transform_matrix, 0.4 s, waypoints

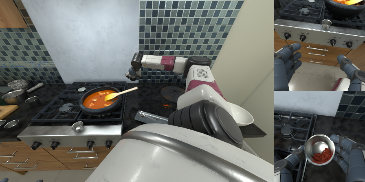R 535 -635 1122, 49 -41 -77, -64 -77 0, 56, tips 0 -37 145, 23 33 146, 0 37 147, -23 31 146. L 442 102 1039, 56 -64 -53, -75 -66 0, 83, tips 0 51 145, 23 -50 147, 0 -50 147, -23 -50 147. Camera 92 -72 1471, 48 -67 -57, -81 -58 0
right matrix: 0.590 -0.644 0.488 0.535 -0.498 -0.765 -0.408 -0.635 0.636 -0.002 -0.772 1.122; gripper: 0.056; thumb: 0.000 -0.037 0.145; index: 0.023 0.033 0.146; middle: 0.000 0.037 0.147; ring: -0.023 0.031 0.146
left matrix: 0.352 -0.749 0.562 0.442 -0.394 -0.663 -0.636 0.102 0.849 0.003 -0.529 1.039; gripper: 0.083; thumb: 0.000 0.051 0.145; index: 0.023 -0.050 0.147; middle: 0.000 -0.050 0.147; ring: -0.023 -0.050 0.147

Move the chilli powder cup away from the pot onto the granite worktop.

right matrix: 0.578 -0.659 0.482 0.478 -0.506 -0.752 -0.422 -0.753 0.640 0.000 -0.768 1.024; gripper: 0.040; thumb: 0.000 -0.028 0.144; index: 0.023 0.029 0.146; middle: 0.000 0.029 0.146; ring: -0.023 0.028 0.146
left matrix: 0.352 -0.748 0.562 0.442 -0.394 -0.663 -0.636 0.102 0.849 0.002 -0.529 1.039; gripper: 0.085
